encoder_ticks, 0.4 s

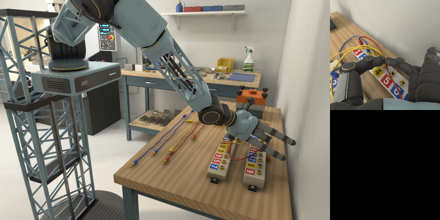R joints 40 70 45 106 141 22 -119, 869 84 965, 70 52 -49, 60 -80 0, 3, tips 0 -15 157, 30 114 166, 0 11 158, -30 114 165. Torso joints 649. Base. Camera 775 -762 1350, -32 88 -35, 94 34 0
2504,2841,2555,3256,3647,2298,699,3,0,-15,157,30,114,166,0,11,158,-30,114,165,649,0,0,2048

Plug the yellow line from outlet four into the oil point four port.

2526,2761,2563,3322,3711,2290,687,25,0,-26,158,30,121,160,0,23,161,-30,124,157,649,0,0,2048
